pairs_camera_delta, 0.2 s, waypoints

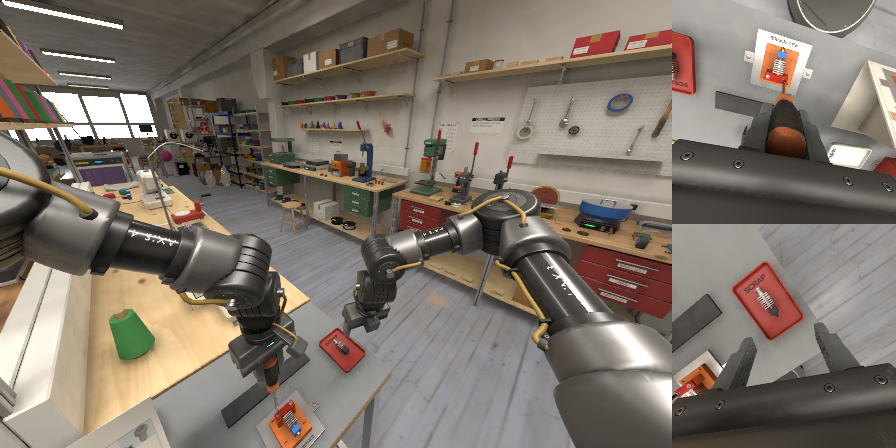R 66 296 634, -11 75 65, 93 -15 33, 70. L -135 306 460, 0 91 40, -69 29 -66, 29. Base. Camera 673, 0 -91 -40

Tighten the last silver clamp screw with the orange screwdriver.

R: position x=+0 y=+0 z=+1 | L: position x=+0 y=-2 z=-1 rotation rx=+0.0 ry=-0.3 rz=-0.1 grip=-29
